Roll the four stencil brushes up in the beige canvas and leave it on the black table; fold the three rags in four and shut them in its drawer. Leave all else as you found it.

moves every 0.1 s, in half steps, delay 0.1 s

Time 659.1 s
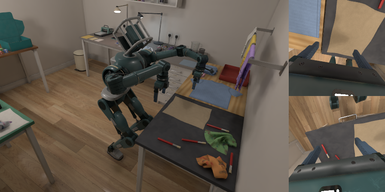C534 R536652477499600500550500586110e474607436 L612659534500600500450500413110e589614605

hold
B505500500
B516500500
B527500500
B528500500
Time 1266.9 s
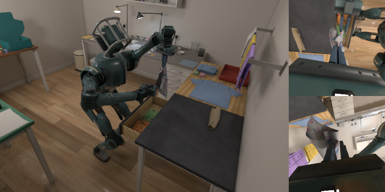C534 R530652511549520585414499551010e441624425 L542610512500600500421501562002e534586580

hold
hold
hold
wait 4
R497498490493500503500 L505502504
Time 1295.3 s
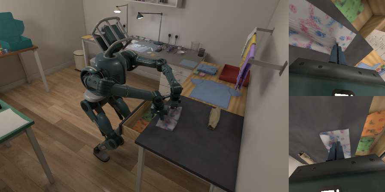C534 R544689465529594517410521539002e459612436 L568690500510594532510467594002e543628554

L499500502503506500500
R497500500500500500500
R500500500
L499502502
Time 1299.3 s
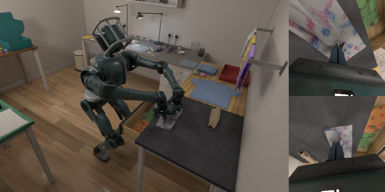C534 R551684465527593523409516538002e464617437 L571700497502598519483482597002e545634557

R533474489
R535482486
R538488485
R539494484
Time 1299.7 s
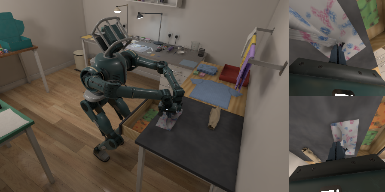C534 R558681463526594524409516538002e470618441 L571700497502598518483482597002e545634557

R534496483
R514500488
R489504492
R473506493
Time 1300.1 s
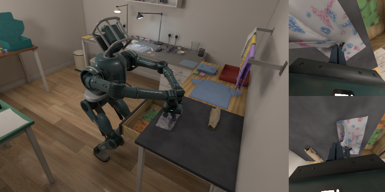C534 R562682462526594523409516538002e472620443 L571700497502598518482482597002e545634557

R465510497
R464514499
R466516500
R467520501
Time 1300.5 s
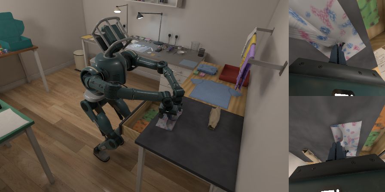C534 R554686463527593523409517538002e466619438 L571700497502598519483482597002e546634557

R469526502
R470528503
R473530503498502499500
R477532505494502498500
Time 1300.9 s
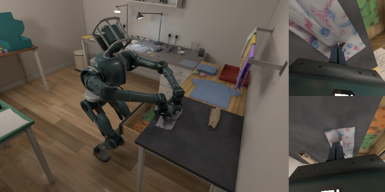C534 R547692464528593523409517539002e461620435 L571701498502598519483481597002e546634557

R478532504492502497500
R482530504491500496500
R486530505490500497500e499486504
R489524505491502499500
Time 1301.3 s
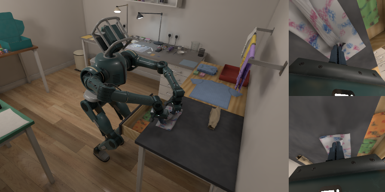C534 R544698465530594517410522538002e460618435 L571701498502598519483481597002e546634557

R493516503494502498500
hold
hold
R500500500
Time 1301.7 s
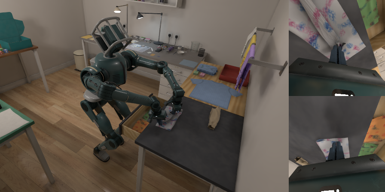C534 R543700465531594513411524538002e461617435 L571701498502598519483481597002e546634557

hold
R500500500
R503492500 L503492500498502499500
R508480499 L503484500494502498500
R514470495499500502500 L506476499491500499500
R516466494 L507472497491500499500e506476519
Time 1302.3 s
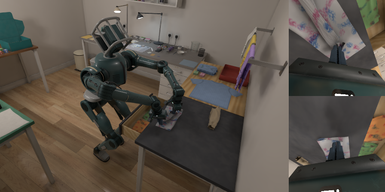C534 R544698465531594513411524538002e461616436 L571698498504599517483484597002e547632560

R517464493 L508472496490500497500
R519464494499500502500 L511472495488500499500
R520468492 L514472495487502498500
R523470492499502502500 L516474494485502497500
